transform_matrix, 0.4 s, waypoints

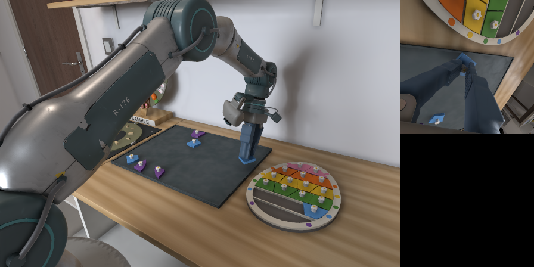R 512 405 61, -27 -20 -94, -78 -54 33, 13. Base. Camera 227 -283 496, 19 88 -43, 97 -24 -7
matrix: 0.570 -0.776 -0.270 0.512 -0.821 -0.535 -0.196 0.405 0.008 0.334 -0.943 0.061; gripper: 0.013
base: 0.000 0.000 0.000

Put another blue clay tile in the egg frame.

matrix: -0.064 -0.946 -0.318 0.523 -0.998 0.064 0.009 0.351 0.012 0.318 -0.948 0.071; gripper: 0.008
